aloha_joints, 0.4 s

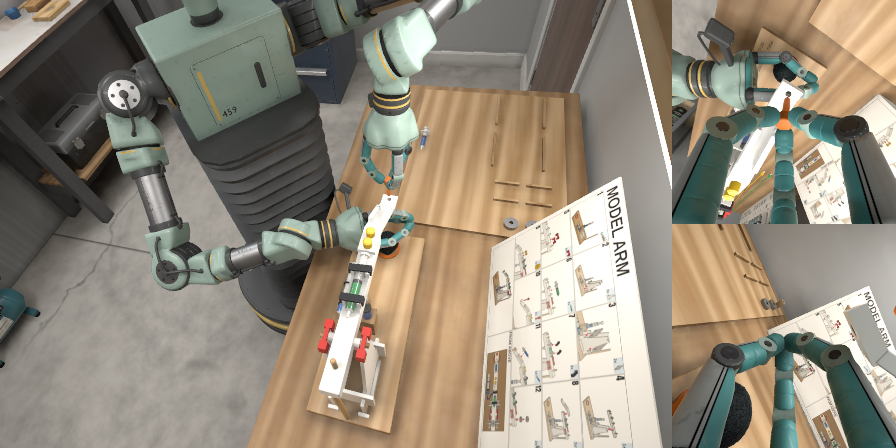R joints 41 18 -61 103 -132 26 -136, 498 157 102, 34 93 -11, 83 -25 50, 0, tips 0 -7 147, 6 4 148, -6 4 148. L joints 116 38 -102 110 -99 94 145, 469 137 228, 9 -13 -99, -23 96 -15, 11, tips 0 13 146, 11 -6 146, -12 -7 146. Torso joints 360. Base. Camera 896 -140 799, -56 20 -81, 50 85 -13
[2.032, 0.658, -1.783, 1.912, -1.737, 1.639, 2.530, 0.07, 0.000, 0.013, 0.146, 0.011, -0.006, 0.146, -0.012, -0.007, 0.146, 0.712, 0.315, -1.065, 1.800, -2.296, 0.449, -2.373, 0.00, 0.000, -0.007, 0.147, 0.006, 0.004, 0.148, -0.006, 0.004, 0.148, 0.360, 0.000, 0.000, 0.000]

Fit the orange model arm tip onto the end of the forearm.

[2.019, 0.651, -1.791, 1.908, -1.742, 1.636, 2.531, 0.00, 0.000, 0.006, 0.142, 0.001, -0.001, 0.141, -0.001, -0.001, 0.141, 0.712, 0.315, -1.057, 1.812, -2.304, 0.453, -2.368, 0.00, 0.000, -0.003, 0.145, 0.001, 0.001, 0.145, 0.000, 0.000, 0.144, 0.360, 0.000, 0.000, 0.000]
